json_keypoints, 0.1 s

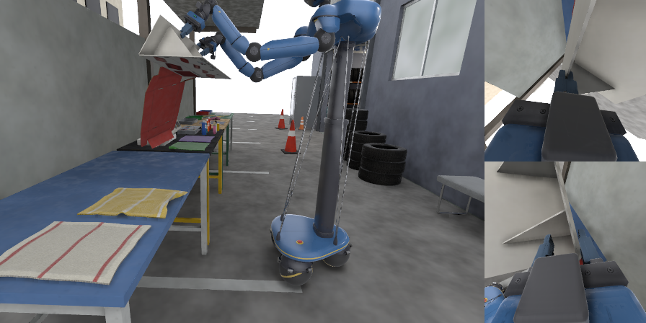R 757 80 1445, 56 67 -49, 82 -39 42, 50. L 808 248 1503, 61 38 -69, -79 31 -53, 3. Base. Camera 534 1664 1232, -3 -97 -26, -100 3 3
{"right": {"points": [689.6, -0.4, 1503.4, 728.5, 93.2, 1430.3, 786.2, 65.9, 1459.7]}, "left": {"points": [734.3, 202.0, 1586.4, 798.6, 251.2, 1497.1, 816.7, 244.1, 1509.1]}, "base": [0.0, 0.0, 0.000]}

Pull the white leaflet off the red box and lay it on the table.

{"right": {"points": [689.3, 0.2, 1503.9, 744.7, 86.1, 1439.2, 769.5, 74.3, 1451.9]}, "left": {"points": [733.3, 202.1, 1586.9, 799.0, 250.7, 1498.5, 814.8, 244.4, 1509.0]}, "base": [-0.1, -0.1, 0.000]}
